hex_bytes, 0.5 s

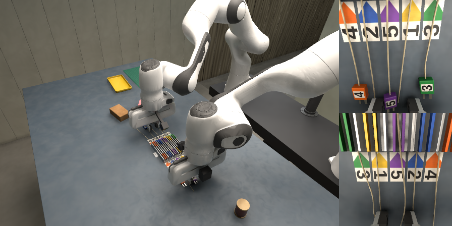R -66 623 731, 0 100 0, -85 0 -52, 20. L 91 626 473, 0 100 0, 87 0 49, 32. Camera 642, 0 60 80, 100 0 0

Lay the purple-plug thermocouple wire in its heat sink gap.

80F7B95DE800800800BFF7BB8475D7800800800998
